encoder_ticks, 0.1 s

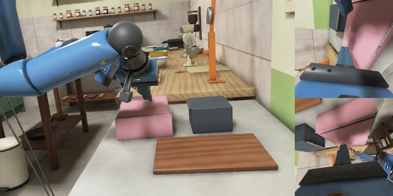R joints 4 14 93 44 -95 -71, 552 -90 121, 17 69 -71, -97 24 0, 0. L joints -35 -5 112 -29 -59 125, 524 20 127, 82 -6 -57, -57 4 -82, 0. Torso joints 741. Base. Camera 527 -826 293, 3 97 -25, 99 -6 -9
2090,2202,3111,2553,968,1240,0,1652,1990,3317,1716,1377,3468,0,741,0,0,2048

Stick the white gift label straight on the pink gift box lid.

2091,2205,3107,2555,964,1239,0,1652,1990,3316,1715,1377,3468,0,741,0,0,2048
